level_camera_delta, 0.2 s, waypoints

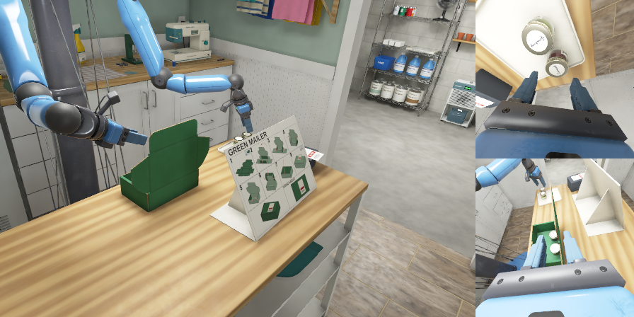R -257 425 865, 54 49 68, 78 2 -63, 36. L 94 614 1446, 33 94 8, -26 0 97, 64. Base. Camera 711, 4 48 88, 100 -8 0

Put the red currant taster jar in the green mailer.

R500500500 L502500503500499499500 B500500500
